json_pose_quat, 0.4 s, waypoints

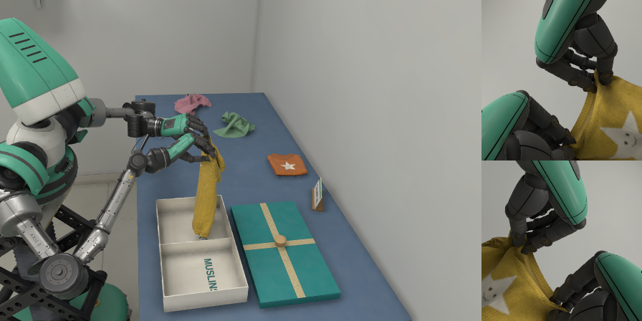R 566 -9 332, 85 21 -48, 25 63 73, 0, tips 15 38 124, 22 53 127, 4 52 127, -13 47 122, -28 49 110. L 543 84 331, 85 22 -48, -53 44 -73, 0, tips 15 -41 123, 23 -51 126, 3 -49 127, -13 -47 121, -27 -49 109. Base. Camera 647 -1101 990, 1 85 -52, 100 3 7
{"right": {"position": [0.566, -0.009, 0.332], "rotation": [0.419, 0.311, 0.801, 0.292], "gripper": 0.000, "thumb": [0.015, 0.038, 0.124], "index": [0.022, 0.053, 0.127], "middle": [0.004, 0.052, 0.127], "ring": [-0.013, 0.047, 0.122], "little": [-0.028, 0.049, 0.110]}, "left": {"position": [0.543, 0.084, 0.331], "rotation": [0.475, -0.497, 0.703, -0.181], "gripper": 0.000, "thumb": [0.015, -0.041, 0.123], "index": [0.023, -0.051, 0.126], "middle": [0.003, -0.049, 0.127], "ring": [-0.013, -0.047, 0.121], "little": [-0.027, -0.049, 0.109]}, "base": [0.000, 0.000, 0.000]}

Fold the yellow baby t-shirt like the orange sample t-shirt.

{"right": {"position": [0.590, -0.004, 0.327], "rotation": [0.420, 0.311, 0.801, 0.292], "thumb": [0.021, 0.078, 0.101], "index": [0.018, 0.027, 0.113], "middle": [0.005, 0.036, 0.118]}, "left": {"position": [0.567, 0.090, 0.325], "rotation": [0.476, -0.497, 0.703, -0.181], "thumb": [0.021, -0.078, 0.101], "index": [0.017, -0.025, 0.112], "middle": [0.005, -0.036, 0.119], "ring": [-0.013, -0.048, 0.122], "little": [-0.027, -0.050, 0.109]}}
